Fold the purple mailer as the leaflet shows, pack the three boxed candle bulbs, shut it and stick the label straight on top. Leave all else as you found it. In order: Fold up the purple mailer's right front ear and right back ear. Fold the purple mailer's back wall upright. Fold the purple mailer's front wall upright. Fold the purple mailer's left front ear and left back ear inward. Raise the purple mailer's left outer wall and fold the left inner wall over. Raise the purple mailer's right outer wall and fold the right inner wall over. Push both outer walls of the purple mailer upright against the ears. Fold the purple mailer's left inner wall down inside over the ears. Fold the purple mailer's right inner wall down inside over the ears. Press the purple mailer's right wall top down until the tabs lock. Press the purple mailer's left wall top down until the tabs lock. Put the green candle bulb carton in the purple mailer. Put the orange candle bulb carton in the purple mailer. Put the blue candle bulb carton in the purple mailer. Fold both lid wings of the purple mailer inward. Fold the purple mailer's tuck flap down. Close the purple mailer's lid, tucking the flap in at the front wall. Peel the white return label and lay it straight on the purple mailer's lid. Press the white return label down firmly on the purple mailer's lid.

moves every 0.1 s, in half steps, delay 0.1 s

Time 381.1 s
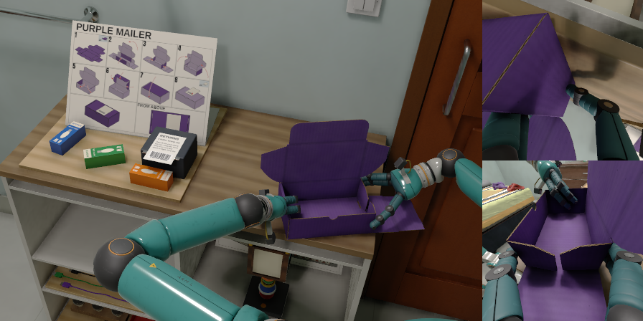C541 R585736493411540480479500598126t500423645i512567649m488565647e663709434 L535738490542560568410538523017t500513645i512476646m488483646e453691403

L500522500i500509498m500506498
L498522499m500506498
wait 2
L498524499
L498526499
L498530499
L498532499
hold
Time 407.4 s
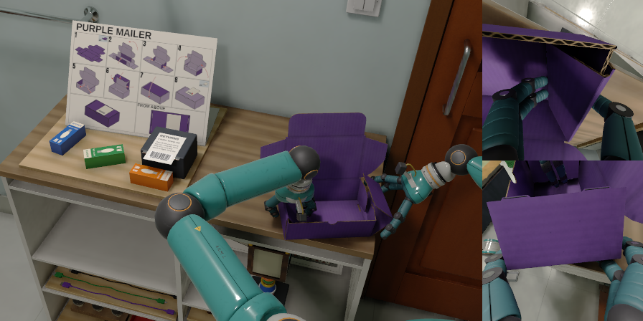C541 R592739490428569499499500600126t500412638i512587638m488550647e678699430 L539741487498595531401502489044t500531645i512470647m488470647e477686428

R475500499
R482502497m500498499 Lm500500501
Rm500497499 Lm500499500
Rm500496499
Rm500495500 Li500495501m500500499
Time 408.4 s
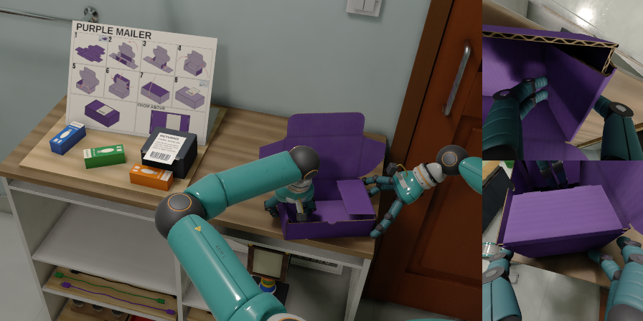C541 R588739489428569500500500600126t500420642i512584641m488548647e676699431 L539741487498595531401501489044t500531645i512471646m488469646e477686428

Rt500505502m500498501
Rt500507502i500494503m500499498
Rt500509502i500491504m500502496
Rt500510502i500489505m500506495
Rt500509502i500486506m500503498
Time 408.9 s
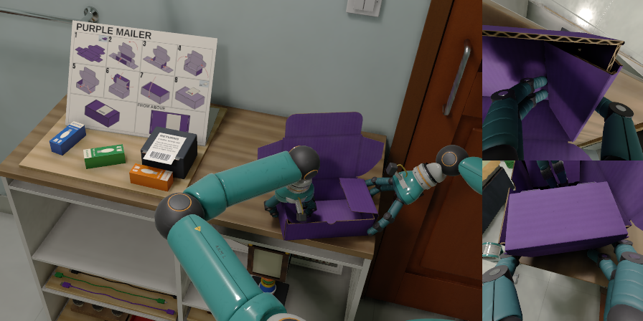C541 R587739489428569500499500600116t500430645i512579644m488547647e676699431 L539741487498595531401501489046t500531645i512468646m488469646e477686428

Rt500507502i500484506m500501500
Rt500503502i500482506m500498502 Li500497501
R498502499
hold
hold
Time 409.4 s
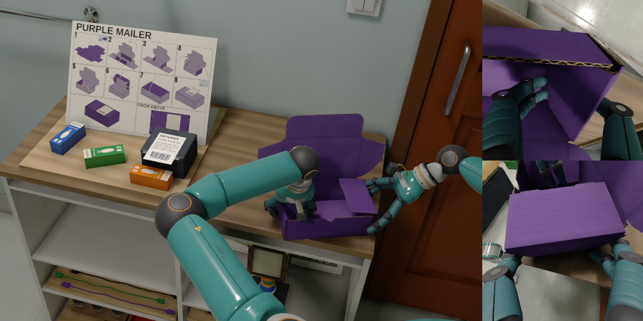C541 R588738490428569500500500600114t500431646i512576646m488550646e676699431 L539741487498595531401501489046t500532645i512468646m488469646e477686428

Li500498501
L500502500495500503500
L500494500484498504500i500498501
L502486501478498504500i500498501
L503478503478498504500i500500501
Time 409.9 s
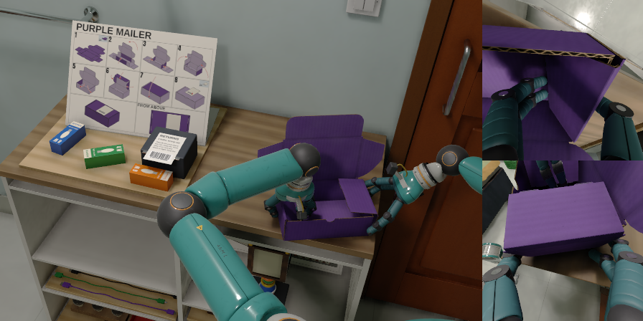C541 R587738490428569500500500600114t500430646i512575647m488549647e676699431 L538741487496596526401499489046t500532645i512468647m488469646e479686429

L504480501482500503500i500502499
L502490501491500502500
Lt500498500i500502499
hold
L500500500t500497500
L498500499
L496500499
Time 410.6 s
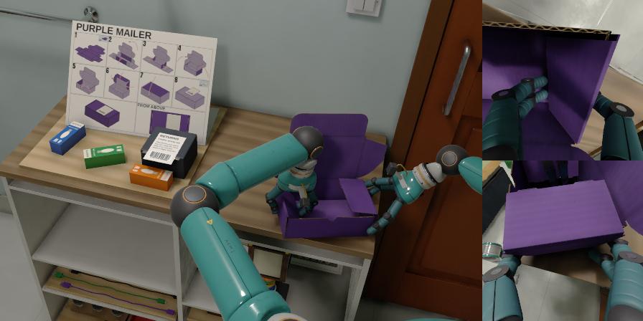C541 R587738489428569499499500600114t500430646i512574647m488549647e676699431 L539737487494599514401496488047t500533646i512469646m488469646e484684432

L494500498t500497499
L494502498t500497499
L492502498
L492502498m500501501
L494502498
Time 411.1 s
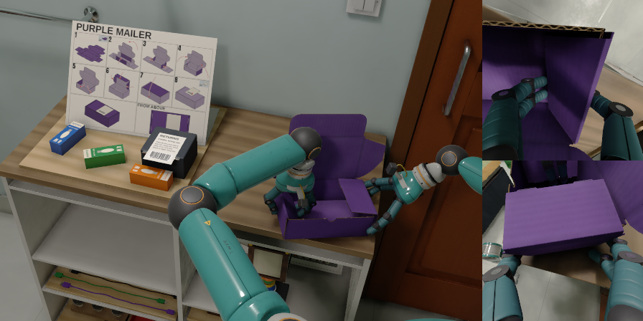C541 R587739489428569499499500600114t500430646i512573647m488549647e676699431 L537737486494599514401496488045t500531645i512469646m488469646e483684431

L494504498t500501500m500501500
L494504498i500501500
L492502498
L492502498
Rt500496498i500520492 L494504498i500502500
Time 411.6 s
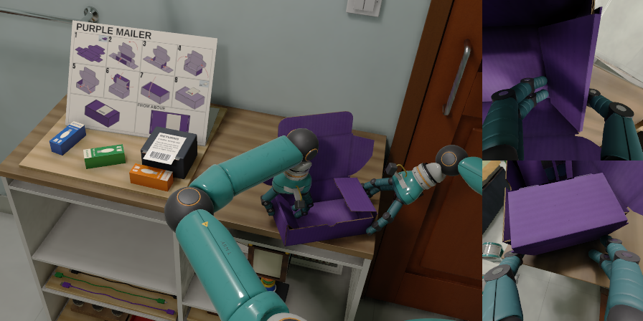C541 R587739489428569499499500600106t500434647i512564650m488549647e676699431 L536738486494599514401496488045t500532645i512469647m488470647e481684430

Rt500494498i500523491 L494504498
Rt500495498i500522490 L494504498
Rt500498499i500509495 L494502498t500500501
Ri500497501 L496502499
Ri500493504
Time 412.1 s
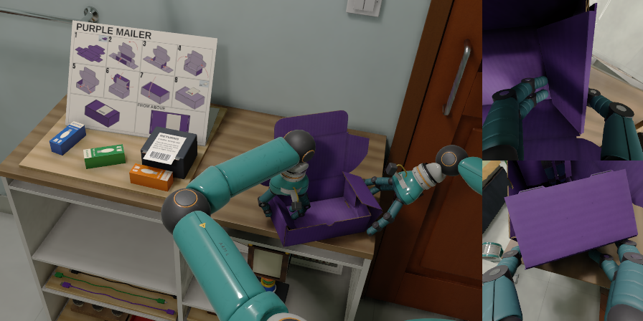C541 R587739489428569499499500600120t500430646i512585642m488549647e676699431 L534739485494599514401496488045t500532645i512470647m488470646e480685429

Ri500492504 L500502500
Ri500492504 Lt500499499
Ri500490504
Ri500490504
Ri500491503
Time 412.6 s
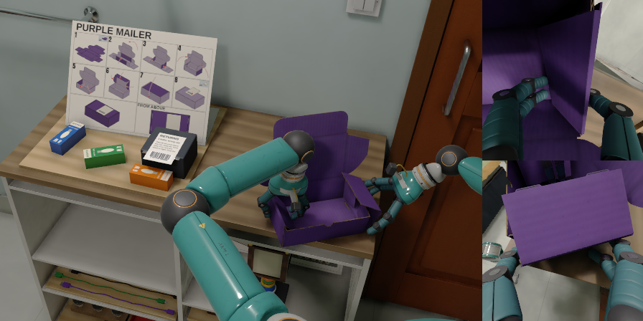C541 R587739489428569499499500600115t500429645i512576646m488549647e676699431 L534739485494599514401496488045t500532646i512470647m488470646e480685429

Ri500497501
Ri500503498
Ri500511495
Rt500493498i500512495
Rt500489495i500508497
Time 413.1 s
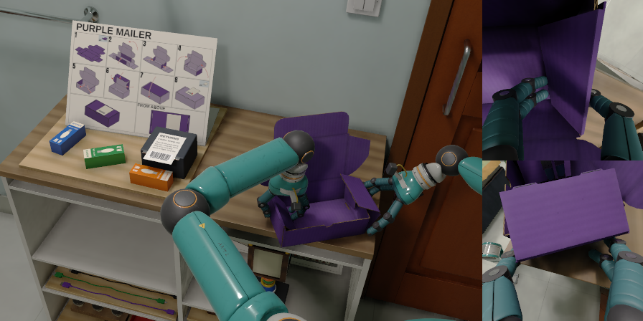C541 R587739489428569499499500600114t500430645i512572647m488549647e676699431 L534739485494599514401496488045t500532645i512470647m488470646e480685429

Rt500489496i500505499 Lt500498500
Rt500491496i500504499
hold
Rt500494497 Li500501499
Rt500494497
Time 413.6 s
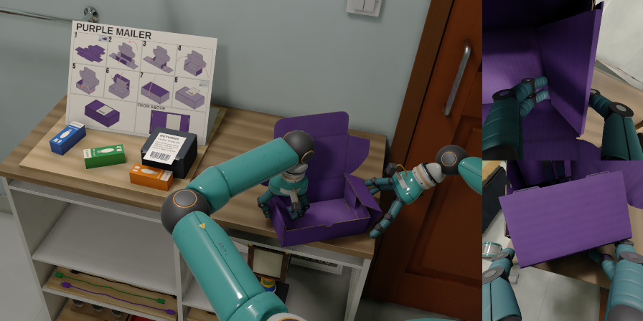C541 R587739489428569499499500600126t500417640i512583643m488549647e676699431 L534739485494599514401496488045t500532645i512469647m488470646e480685429

Rt500494496
Rt500495497
hold
Li500501500
hold
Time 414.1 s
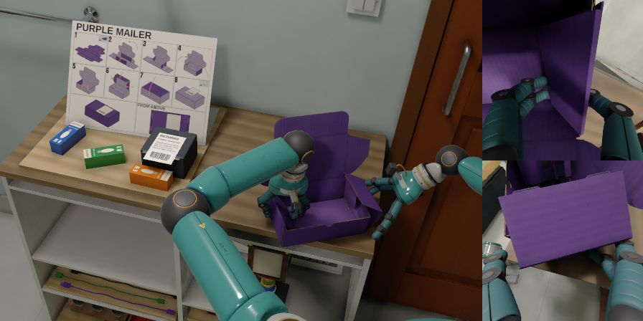C541 R587739489428569499499500600126t500408636i512584643m488549647e676699431 L534739485494599514401496488045t500531645i512469646m488470646e480685429

hold
R495500511500484500500
R488500520500470500500
R479500515500474500500 Li500502500
R478500504500486500500
R480500499500494500500 Lt500499500
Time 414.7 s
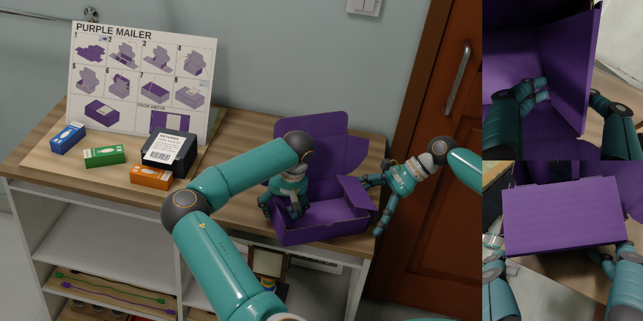C541 R584739492429569488483500599126t500408636i512584643m488549647e666700435 L534739485494599514401496488045t500531645i512469646m488470646e480685429

R482500497
R488500497
Li500500501
hold
R498502499m500499501
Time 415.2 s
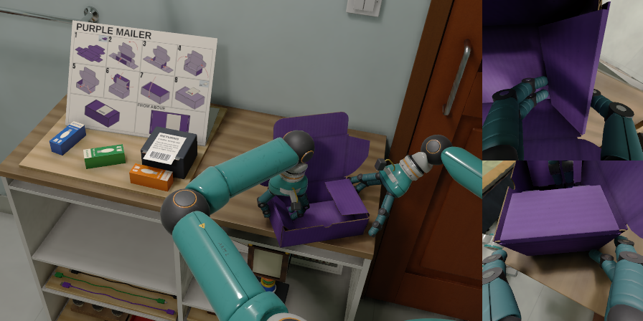C541 R582739492429569487482500598126t500408636i512584643m488550646e663700436 L534739485494599514401496488046t500533646i512470647m488470646e480685429

Lt500497499
Rm500498501 Lt500496499i500500499
R495502496500500500500
R493502496500502500500
R493502496m500497500 Lt500495499
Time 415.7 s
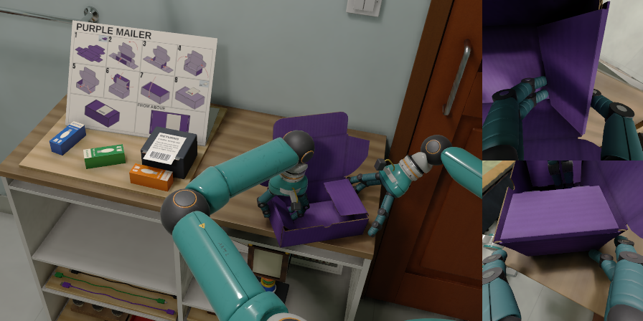C541 R581739491429569488483500599126t500408636i512584643m488550647e663700436 L534739485494599514401496488047t500533646i512469647m488470646e480685429

Rm500497499
Lt500494499
Rm500497499
Rt500518510i500495502 Li500501500
Ri500492503m500498501 Lt500493499
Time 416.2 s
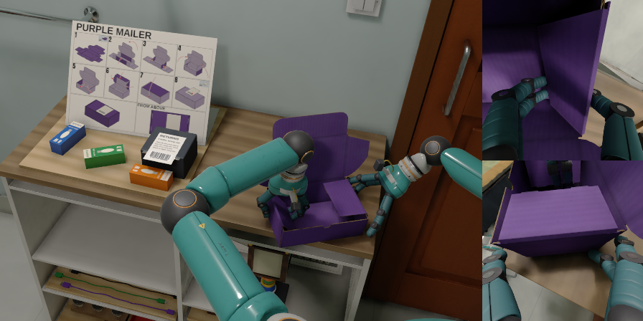C541 R581739491429570488484500599126t500408636i512584643m488549646e664700436 L534739485494599514401495488047t500533646i512469646m488469646e480685429

Ri500492503
Rt500508503i500494502m500500502
Rt500510503m500498502 Lt500492499
Rt500513504i500494502m500498502
Rt500516505i500492503m500496502 Li500502500
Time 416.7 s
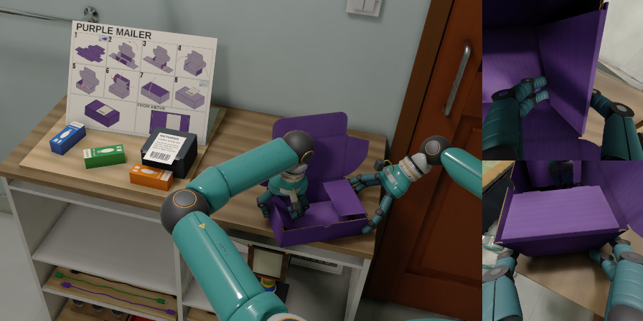C541 R581739491429570488483500599122t500425645i512577645m488551647e664700436 L534739485494599514401495488047t500533646i512469647m488469646e480685429

Rt500515505i500489504m500495501
Ri500488504m500493499
Rt500508503i500488504m500494498 Lt500492498
Lt500491498
Rt500494498i500501500m500503499
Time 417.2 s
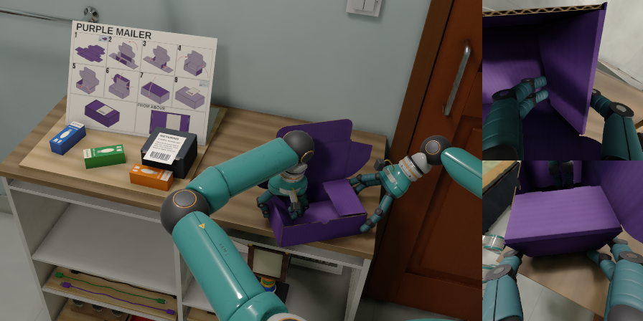C541 R581738491429569488483500599112t500431647i512573647m488546647e664700436 L534739485494599514401495488046t500533646i512469647m488470646e480685429

Rt500490496i500502500m500506500
Rt500489495i500502499m500510500 Lt500495499i500498500m500496500
Rt500491496m500511500 L504496499t500496499i500497500
Rt500501500i500496501m500510500 L504494501t500497499i500497500
R500502500500500500500t500505502i500492503m500506500 L505492504t500498499i500497500
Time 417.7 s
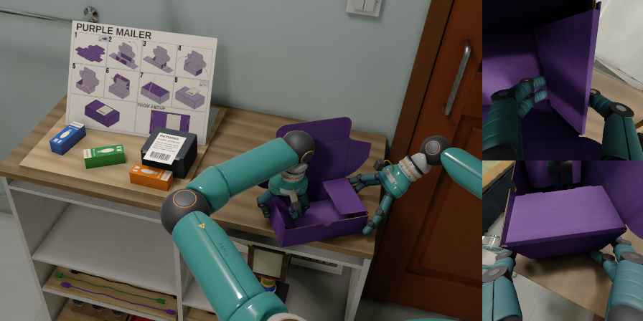C541 R581739491429569488484500599126t500419642i512578645m488554646e664700436 L534739485494599514401495488048t500532645i512467647m488467646e480685429

R503502503500502500500 L507494504t500498499
R507500506500502500500 L509490505500496500500t500498499i500499500
R509500507500502500500t500504502i500497502m500492500 L509486505500492500500t500498499
R510500509500504500500t500506503i500497502 L509482505500492500500t500499500
R510502509500506500500t500510504i500496502 L509482505500494500500
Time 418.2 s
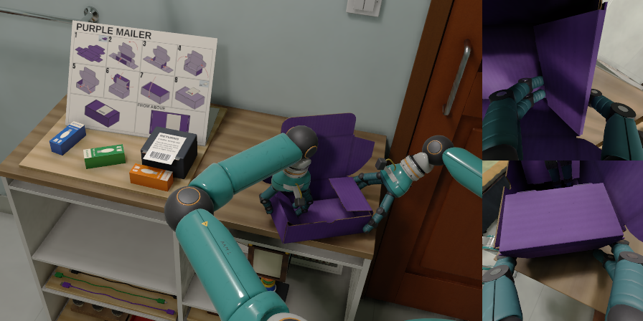C541 R582739493429570490486500599124t500423644i512575646m488554646e664700436 L535736486493599514401496485051t500534645i512465647m488465646e482684430

R510500509t500512504i500494502 L511486505500496500500t500499500
R510500509500504500500t500512504i500493502 L511490507500496500500
R508500508500504500500t500508503i500492502 L508496508
R504502507500504500500 L506498510500502500500
Lm500501500
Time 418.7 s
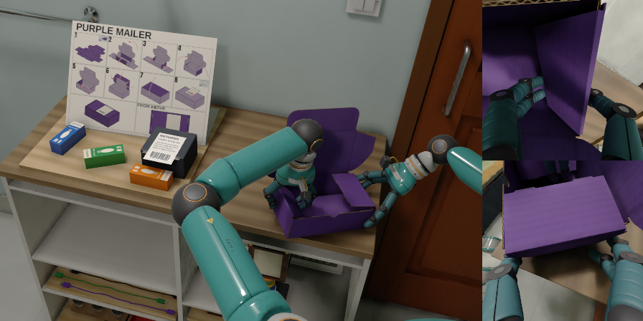C541 R585739495429569492489500599114t500431647i512574646m488549646e665700435 L538733488493599513402495482054t500536645i512465647m488465647e485683432

hold
Lt500497500
hold
L502502501
L500510500
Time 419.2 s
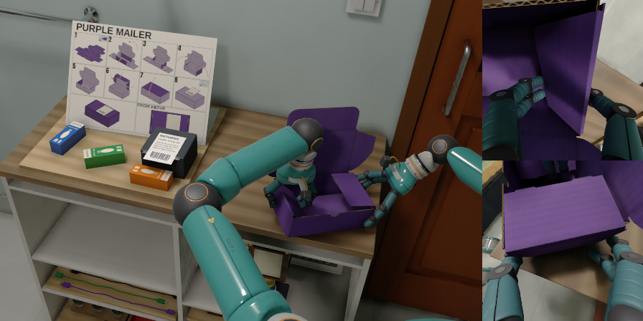C541 R585739495428570493490500600113t500431648i512574646m488549646e665700435 L538733488493599514402495483054t500536646i512465647m488465647e485683432

L500520500
R500500500 L500526500
L502524501t500496500e500502500
L502514501
hold
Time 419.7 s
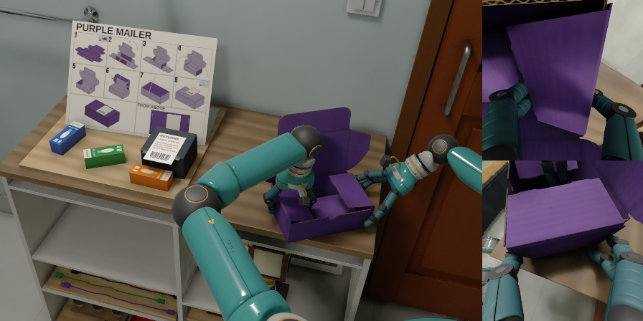C541 R585739495429570493490500600112t500432648i512574646m488549646e665700435 L538738489493599514402495483054t500536646i512465647m488466647e485685432

Rt500492496i500502500 Lt500496499
Rt500483492i500506499
Rt500478489 Lt500500499i500496500m500496500
Rt500488494i500504499 Lt500511500i500487500m500488500
Rt500502501i500499500 Lt500523499i500475499m500479500
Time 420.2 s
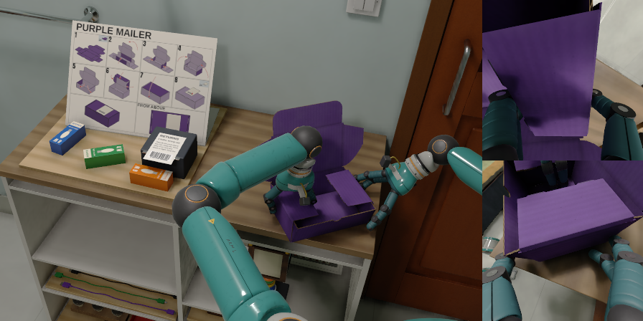C541 R585739495428569493490500600126t500417641i512578646m488549646e665700435 L538739488493599514402496483054t500535645i512463647m488464647e485684432

Rt500510505i500496501 Lt500526498i500480499
Rt500510505i500497500 Lt500522498i500489500
Lt500506500i500498500
Rt500503502 Lt500498501m500498500
Lt500494501
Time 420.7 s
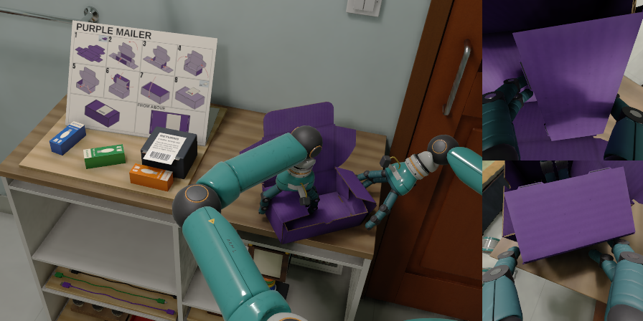C541 R585739495428570493490500600120t500425645i512575646m488549646e665700435 L538739489493599514402496483101t500562644i512443647m488445647e485684432

L500500500500498500500t500496501
Ri500499500 L501494498500486500500
L504488495500474500500
L503488497500480500500
Ri500499500 L502496499500492500500
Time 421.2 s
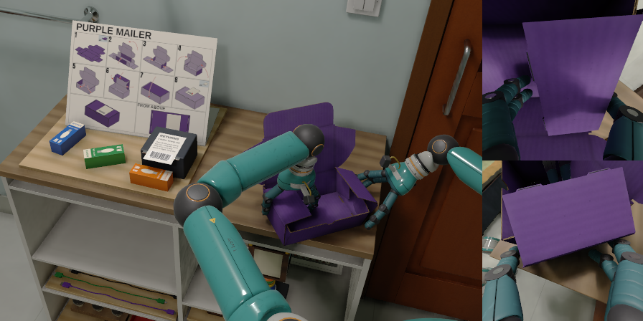C541 R585739495428570493490500600118t500426646i512575646m488549646e665700435 L538737488492599513404496471096t500557645i512443647m488444647e486684432

Ri500498500 L500500500
Ri500498500
Rt500493497i500505497m500492500
Rt500485492i500518491m500482501
Rt500484491i500521489m500481500
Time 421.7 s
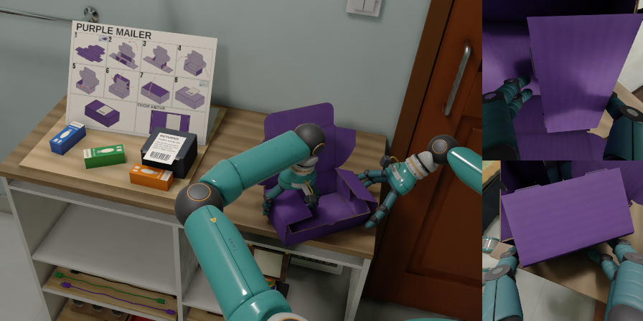C541 R585739495428570493490500600120t500423645i512575644m488546646e665700435 L538737488491599513405496470096t500557646i512443647m488444647e486684433

Rt500487492m500478497
Ri500510494m500479495
Ri500504498m500479494
Rm500480492
Rm500481491
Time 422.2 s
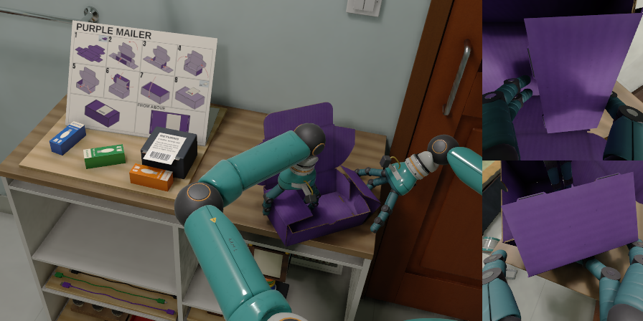C541 R585739495428570493490500600126t500408636i512596634m488515642e665700435 L538737488491599513405496470096t500557646i512443647m488444647e486684433

Rm500482490
Rm500483489
Rm500484488
Rm500485487
Rm500487486
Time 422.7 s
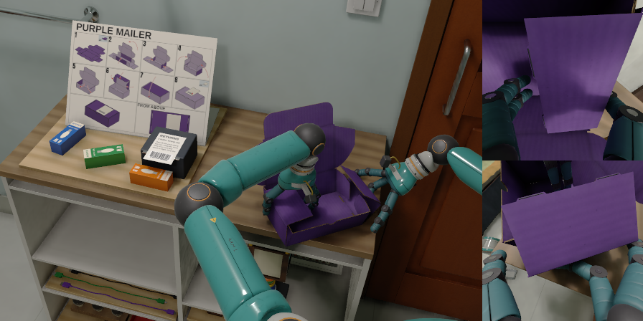C541 R585739495428570493490500600118t500408635i512596634m488490627e665700435 L538737488491599513405496470096t500557646i512443647m488444647e486684433

Rm500490487
Rm500494489
R498500499t500499500m500497491
Rt500499499m500499492
Rt500498499m500499492
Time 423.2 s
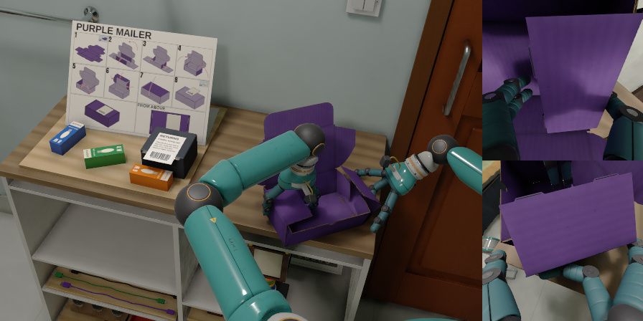C541 R585739495428570493490500600113t500407635i512596634m488478610e665700435 L538737488491599513405496470096t500557646i512443647m488444647e486684433

Rm500500493
R501500498m500500493
Rm500501494
R500500500m500506512
Rm500507514
